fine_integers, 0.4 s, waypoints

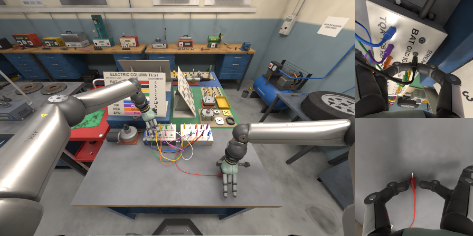R 381 -248 17, -10 0 -100, -100 0 10, 18, tips 0 -19 129, 23 99 132, 0 17 130, -23 103 129. L 673 149 95, 2 -26 -97, 97 25 -5, 6, tips 0 14 129, 23 -102 130, 0 -10 131, -23 -103 129. Base. Head 0 44. Camera 138 -1 685, 72 0 -70, 0 -100 0
38137,-24815,1694,21706,-21719,-1103,1836,0,-1857,12908,2303,9925,13214,0,1749,13010,-2303,10261,12907,67340,14917,9515,17964,23446,-2874,570,0,1361,12882,2303,-10206,12968,0,-979,13107,-2303,-10260,12919,0,0,0,-10,7682

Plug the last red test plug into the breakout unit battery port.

38128,-24840,644,21712,-21709,-1107,1842,0,-1915,12894,2303,10342,12804,0,1806,13003,-2303,10232,12958,67307,14918,9102,17964,23442,-2876,0,0,-376,11654,2303,-10448,12715,0,1755,10859,-2303,-10480,12685,-7,9,1,-29,7686
